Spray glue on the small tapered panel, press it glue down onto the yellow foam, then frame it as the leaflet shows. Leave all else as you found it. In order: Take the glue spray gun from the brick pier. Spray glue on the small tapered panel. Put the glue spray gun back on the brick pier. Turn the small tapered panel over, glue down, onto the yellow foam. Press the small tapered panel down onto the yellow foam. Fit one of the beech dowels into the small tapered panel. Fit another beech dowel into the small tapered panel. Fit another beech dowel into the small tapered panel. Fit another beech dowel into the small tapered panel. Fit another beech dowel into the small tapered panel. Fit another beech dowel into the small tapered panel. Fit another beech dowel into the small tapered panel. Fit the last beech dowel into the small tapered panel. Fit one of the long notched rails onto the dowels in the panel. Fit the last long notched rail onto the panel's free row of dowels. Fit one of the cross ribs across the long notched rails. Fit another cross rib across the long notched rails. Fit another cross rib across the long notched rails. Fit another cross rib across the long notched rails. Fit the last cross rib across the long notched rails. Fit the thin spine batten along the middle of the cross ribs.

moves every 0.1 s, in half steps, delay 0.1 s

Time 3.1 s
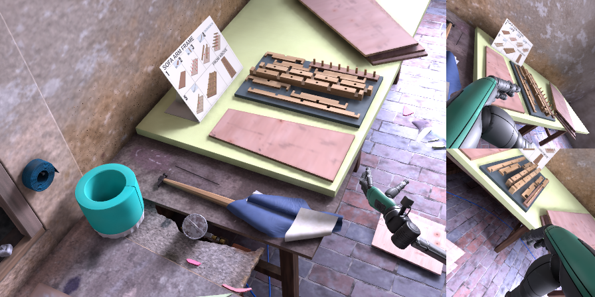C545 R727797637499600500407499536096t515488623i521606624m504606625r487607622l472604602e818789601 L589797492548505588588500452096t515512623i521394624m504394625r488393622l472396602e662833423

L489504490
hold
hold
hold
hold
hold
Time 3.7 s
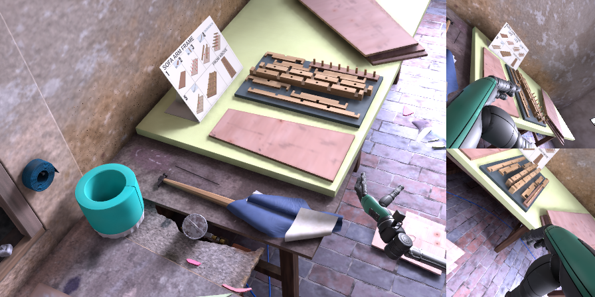C545 R727797637499600500407499536096t515488623i521606624m504606625r487607622l472604602e818789601 L587797491548500587587500452096t515512623i521394624m504394625r488393622l472396602e661833424

R496500501499500502500
R484500503497498503500
R473502504494496506500
R462504506492494510500e479516529
R449506506489494513500e472522537
R437508506487492514500e464522543
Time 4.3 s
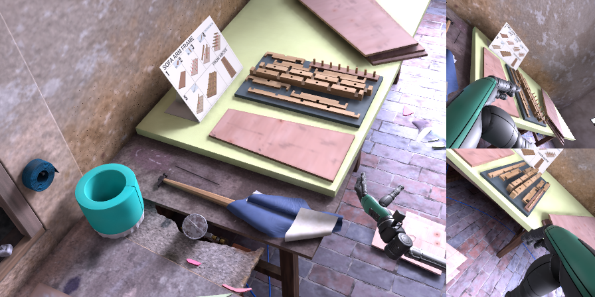C545 R721798638493600495406495533096t515488623i521606624m504606625r487607622l472604602e814791607 L587797491548500587587500452096t515512623i521394624m504394625r488393622l472396602e661833424

R425510502484492516500e457524546
R413510500481492519500e450524548
R403510494479490518500e441524549
R392512488479488518500e430522550
R383514479477488517500e422528549
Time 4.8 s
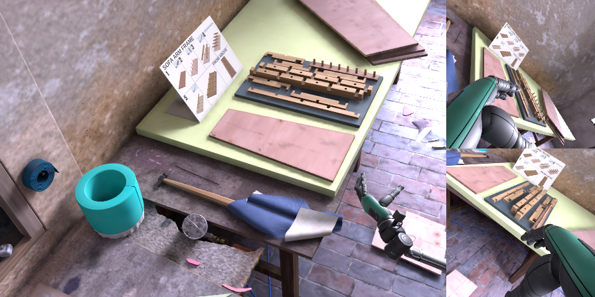C545 R698800637480595477404486526096t515488623i521606624m504606625r487607622l472604602e799797620 L587797491548501587587500452096t515512623i521394624m504394625r488393622l472396602e661833424

R373514469475488517500e412526546
R366514458475488517500e403524541
R362516446474488514500e396522532
R358518432475488512500e390520525
R357516417476488509500e383516515
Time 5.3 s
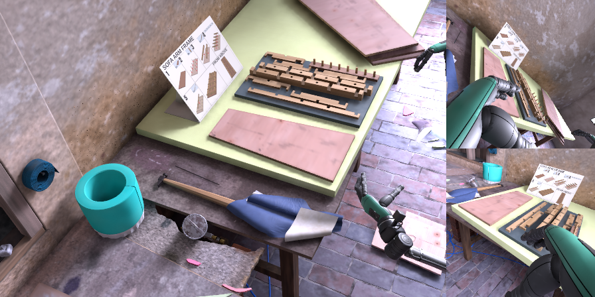C545 R663803626472584454404479519096t515488623i521606624m504606625r487607622l472604602e772803630 L587797491548500587587500452096t515512623i521394624m504394625r488393622l472396602e661833424

R360518403478488507500e380510505
R364518392481488506500e384506494
R372518380484490505500e385502484
R382518370484490503500e385500473
R391520363487490502500e390498464
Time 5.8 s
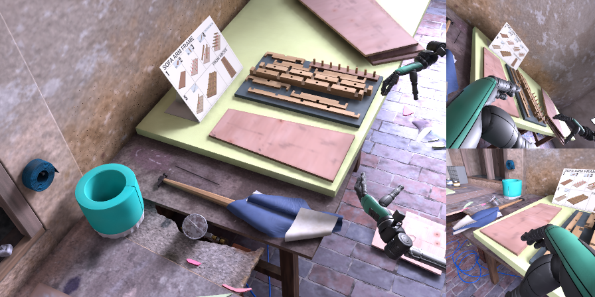C545 R628808599476573436403478512096t515488623i521606624m504606625r487607622l472604602e740805628 L587797491548500587587500452096t515512623i521394624m504394625r488393622l472396602e661833424

R403518359491490501500e397494456
R414518356493490502500e403492450
R426516358495492502500e411490444
R439518363497492501500e420490443
R450516369499492502500e432488441
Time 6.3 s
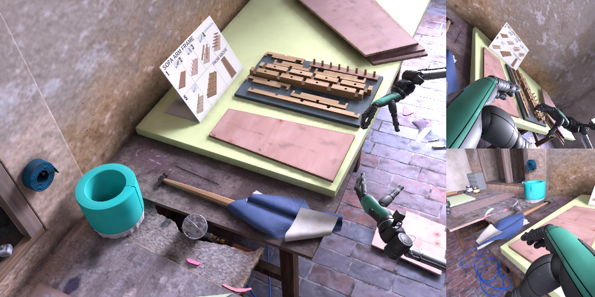C545 R604813562482568429402479504096t515488623i521606624m504606625r487607622l472604602e714803614 L587797491548500587587500452096t515512623i521394624m504394625r488393622l472396602e661833424

R459516378499494502500e440488441
R469510388499494504500e451486445
R479512400501494503500e458490450
R483510414501496503500e467490455
R487508428501496503500e473492461
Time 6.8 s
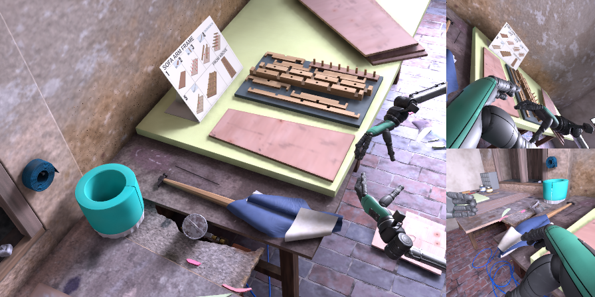C545 R595816533487568428403478497096t515488623i521606624m504606625r487607622l472604602e701800600 L587798491548500587587500452096t515512623i521394624m504394625r488393622l472396602e661833424

R492506444501496503500
R495506460501498503500
R498500476
R502498488
hold
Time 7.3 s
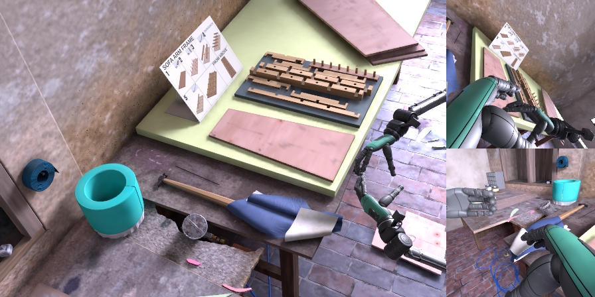C545 R593818521487568428403476495096t515488623i521606624m504606625r487607622l472604602e698799595 L587797491548500587587500452096t515512623i521394624m504394625r488393622l472396602e661833424

hold
hold
R500500500 Le504496493
Le505484479
Le507474468
Le507470467
